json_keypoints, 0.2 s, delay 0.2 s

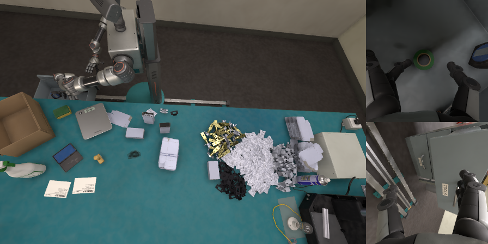R 458 -206 499, 34 79 -50, 20 46 86, 126, tips 0 -75 145, 23 74 147, 0 74 147, -23 74 147. L 656 88 513, 43 37 -82, 65 -76 0, 77, tips 0 54 146, 23 -101 130, 0 -41 147, -23 -101 130. Base. Camera -76 934 1855, -17 -33 -93, -97 20 11
{"right": {"points": [416.8, -301.0, 559.3, 443.7, -239.5, 435.9, 472.5, -172.1, 562.2], "thumb": [0.0, -75.4, 145.1], "index": [23.0, 73.7, 146.7], "middle": [0.0, 73.7, 146.7], "ring": [-23.0, 73.7, 146.7]}, "left": {"points": [603.9, 42.9, 611.9, 687.3, 51.2, 513.4, 624.1, 124.4, 513.5], "thumb": [0.0, 53.7, 146.0], "index": [23.0, -101.3, 130.4], "middle": [0.0, -40.7, 146.8], "ring": [-23.0, -101.3, 130.4]}, "base": [0.0, 0.0, 0.000]}

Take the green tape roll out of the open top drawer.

{"right": {"points": [416.7, -301.1, 559.2, 443.6, -239.5, 435.8, 472.4, -172.1, 562.2], "thumb": [0.0, -75.3, 145.1], "index": [23.0, 73.6, 146.8], "middle": [0.0, 73.6, 146.8], "ring": [-23.0, 73.6, 146.8]}, "left": {"points": [605.3, 48.2, 601.2, 691.8, 52.9, 502.9, 622.9, 132.9, 502.7], "thumb": [0.0, 52.7, 145.0], "index": [23.0, -102.0, 129.4], "middle": [0.0, -50.7, 146.8], "ring": [-23.0, -102.1, 129.4]}, "base": [0.1, 0.0, 0.000]}
